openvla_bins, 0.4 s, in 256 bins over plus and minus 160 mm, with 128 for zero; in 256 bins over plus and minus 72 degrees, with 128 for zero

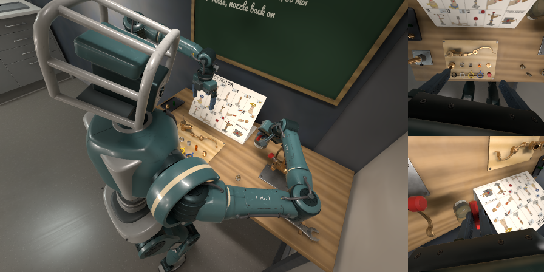R 281 -4 934, -19 13 97, -78 -62 -7, 15. L -4 -166 902, -7 68 73, 65 59 -48, 110. Base. Camera 850, 7 -68 -73

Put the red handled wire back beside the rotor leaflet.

117 144 160 114 114 65 1 128 128 128 128 128 128 255 128 128 128
